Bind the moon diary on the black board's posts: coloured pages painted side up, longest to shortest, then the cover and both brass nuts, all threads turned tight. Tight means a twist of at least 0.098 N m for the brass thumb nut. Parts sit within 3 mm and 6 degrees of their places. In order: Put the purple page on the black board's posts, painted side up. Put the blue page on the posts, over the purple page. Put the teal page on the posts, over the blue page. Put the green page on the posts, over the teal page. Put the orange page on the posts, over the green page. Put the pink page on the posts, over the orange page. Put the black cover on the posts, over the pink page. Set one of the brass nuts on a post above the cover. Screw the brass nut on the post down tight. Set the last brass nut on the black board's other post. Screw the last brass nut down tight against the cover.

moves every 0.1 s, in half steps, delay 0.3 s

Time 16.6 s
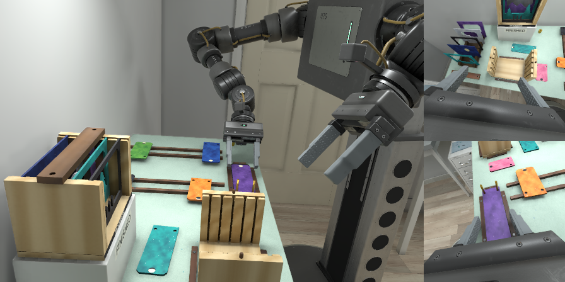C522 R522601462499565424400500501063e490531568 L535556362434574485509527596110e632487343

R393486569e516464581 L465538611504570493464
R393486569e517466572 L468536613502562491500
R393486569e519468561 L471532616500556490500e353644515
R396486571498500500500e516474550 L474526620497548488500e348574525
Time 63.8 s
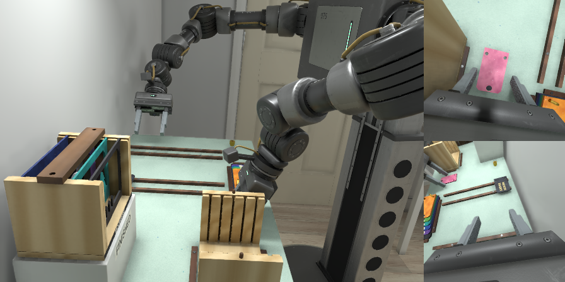C522 R457592480499564423400499501063e490517581 L513612408458591500499500600059e556517354

hold
hold
L501476506500496500500
L502456516500490500500
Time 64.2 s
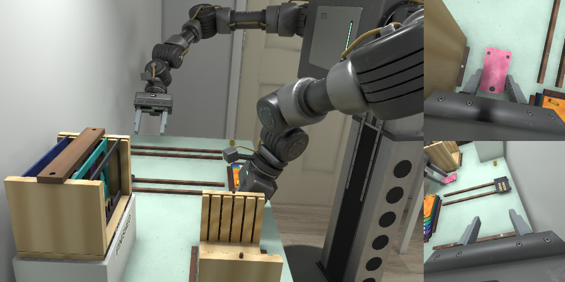C522 R457592480499564423400500501063e490517581 L513612408457591500499500600052e556517354

L503456538500476498500
L506468558500462498500e377452612
L504474567498454500500e367450654
L504466569498450500500e377434680
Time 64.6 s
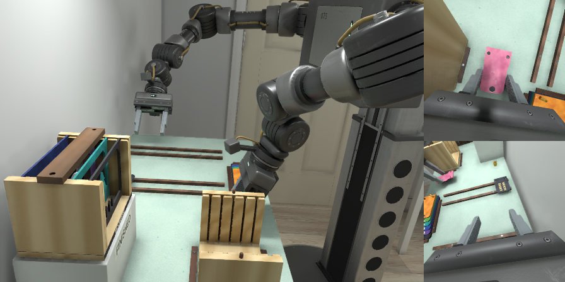C522 R457592480499564423400499501063e490517581 L514605412458591497490499600052e548512360

L506456566498446500500e403412694
L509446564498440500500e436394693
L513436563498432500500e470394672
L518440564500426500500e494414644
